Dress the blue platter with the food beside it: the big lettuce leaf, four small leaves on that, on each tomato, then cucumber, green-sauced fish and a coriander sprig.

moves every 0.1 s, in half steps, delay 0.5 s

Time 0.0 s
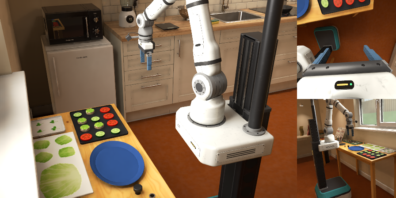C527 R499645634499600501470499595110e548537571

hold
B500500497
B499500491
B497500480
R502500501 B496500466
B495500454
B494500441
R502500501 B493500430
B492500418
B492501406
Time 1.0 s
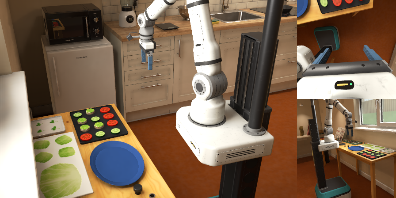C527 R503645636499600501473499596110e549537572

R499500502 B491501398
B490502390
B491501385
B489503381
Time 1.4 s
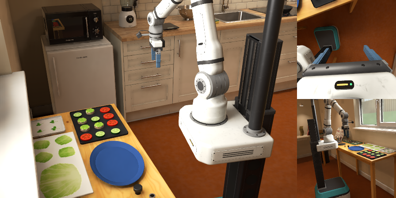C527 R518645646499600501485499599110e555537576

R503500499500502500500 B488505379
R507496495 B490502382
B491501383
B487506393
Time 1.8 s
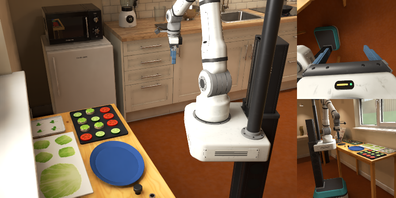C527 R543645659499600501506499600110e565537583

B487505403
B491499415
R494510517 B492502418
B492506427
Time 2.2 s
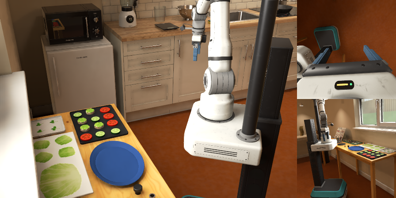C527 R577646669500600500534500594110e579537587

B495503432
B495503438
R498506508 B495507451
B497506461
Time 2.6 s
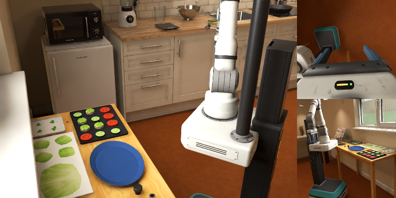C527 R608646667500600500554500584110e592537587

R497500501500498500500 B499504472
B501506484
R497498496 B506506488
B514506484
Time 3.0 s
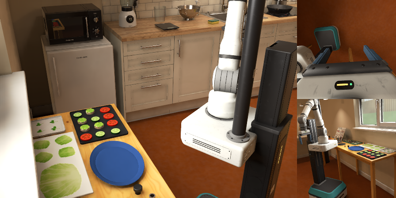C527 R627645661500600501565499576110e600537586

B523505475
B532505464
B539503450
R502500501 B545502437
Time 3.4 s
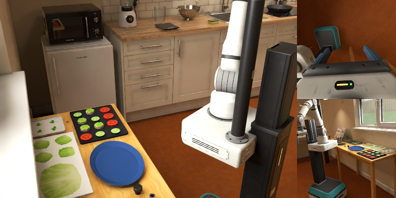C527 R631645660500600501567499574110e601537586

B551500428
B555499422
B557498420
B557497420
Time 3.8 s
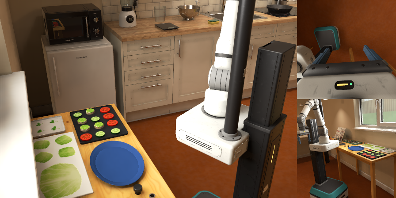C527 R625645667500600501569499573110e594537594

B556495421
B553494424
B547494432
B540494441
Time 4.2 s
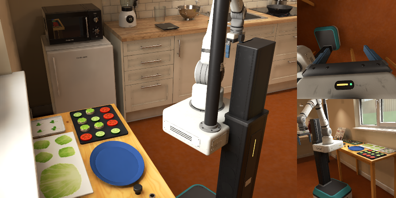C527 R623645678500600501576500565110e584537608

B534492456
B525492469
R500500500 B516492482
R499498497
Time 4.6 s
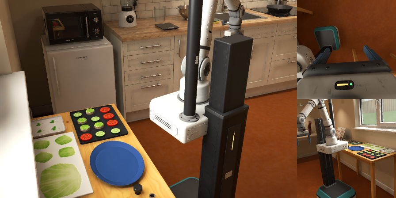C527 R625645687500600501585500553110e577537624

hold
R499500502
hold
hold
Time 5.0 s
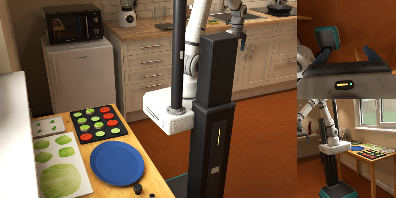C527 R629645690500600501590499544110e574537632

hold
B500500500
R500506500e500508500
R500518500e500520500
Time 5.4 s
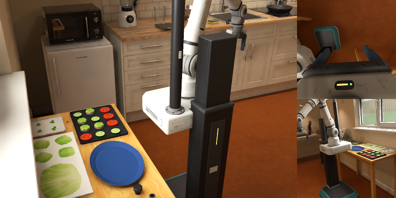C527 R628645690500600501590499544110e574537632

R500534500e500534500
R500544500e502542501
R499554502e504546504
R500554500e503546504
R501548498e502546501
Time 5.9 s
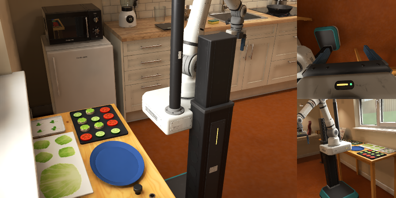C527 R628647691500600501590499544110e574539633

R500542500e498544499
R500542500e498544499
R500546500e500544500
R500544500e500544500
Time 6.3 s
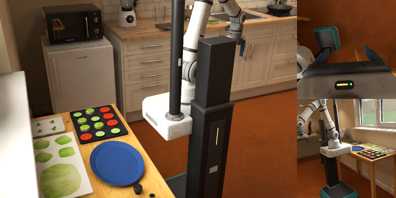C527 R628657690500600501590500544110e574548633

R500544500e500544500
R500542500e500544500
R500542500e500544500
R500542500e500544500
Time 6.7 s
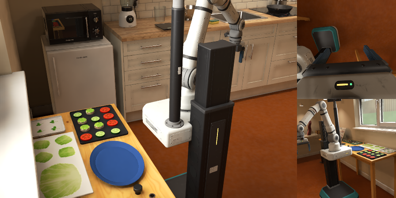C527 R628667690500600501590499544110e574557633

R500538500e498542499
R500526500e496538496
R500512500e496522496
hold
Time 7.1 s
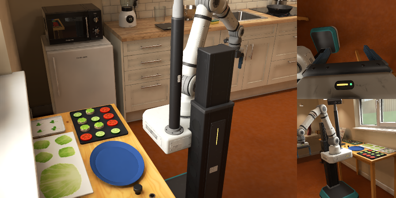C527 R628676690500600501590500544110e574566633

hold
hold
hold
hold
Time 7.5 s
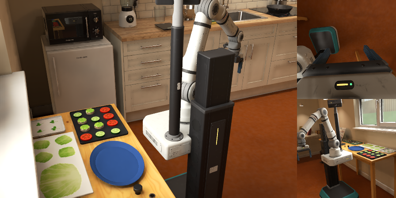C527 R628681690500600501590499544110e574573632

B500500506
B500500518
B500500535
R497500501 B500500553
B500500570
R497500501 B500500587
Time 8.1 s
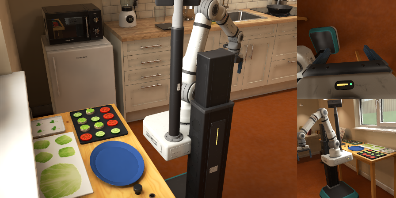C527 R628681690500600501590499544110e574573632

B500499598
R499500502 B500499606
B500500611
R497500501500498500500 B501500612
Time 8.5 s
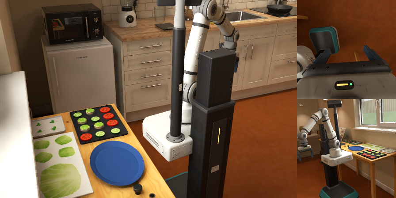C527 R620681696500600501586499552110e570573634

B499498609
B500499600
R501500498 B502501588
B500498569
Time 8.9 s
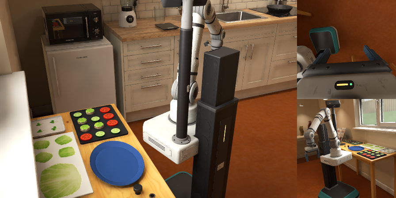C527 R599681706500600501574500567110e563573635

R508502502 B500498552
R503500499500502500500 B501500533
hold
hold
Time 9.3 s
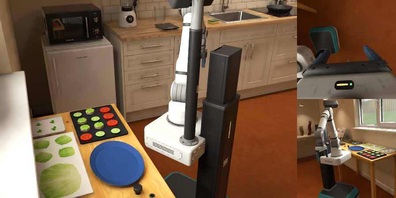C527 R575681711500600501558499581110e555573635

R503500499
hold
hold
hold
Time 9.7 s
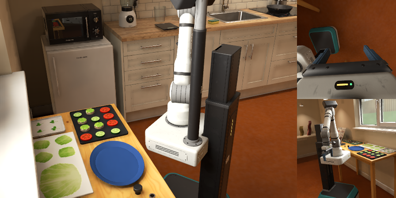C527 R568681713500600501552499585110e552573635

hold
hold
R482500487500494500460 B500500500
R461502471500490500460
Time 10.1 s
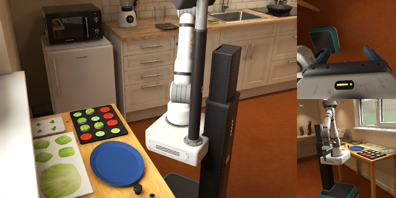C527 R567681713500600501552500585110e552573635

R434502454500488500460
R418504444500488500460
R410504438500486500460
R407504436500488500460
R407504436500488500462
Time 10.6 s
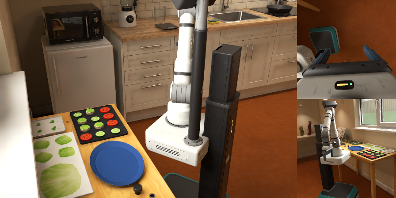C527 R565682711500600501550500587106e551572632

R405506435499488502500
R407506436499486502500
R407504436499486502500
R405504435499488502500
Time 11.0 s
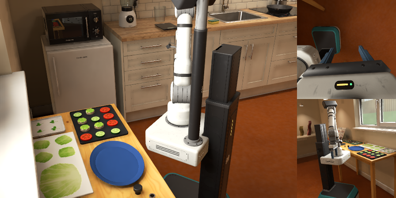C527 R545682698500600501541499591065e546570621

R405504435499488502500
R407504436499488502500
R407504436499486502500
R405506435499486502500
